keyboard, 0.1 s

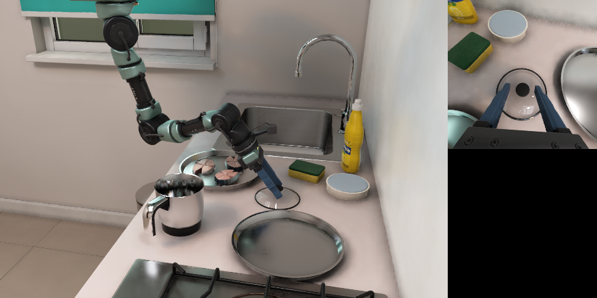R 142 571 1009, 57 82 -7, -11 0 -99, 53. Camera 603, 0 41 91, 100 1 0

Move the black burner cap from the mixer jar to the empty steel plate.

> r1
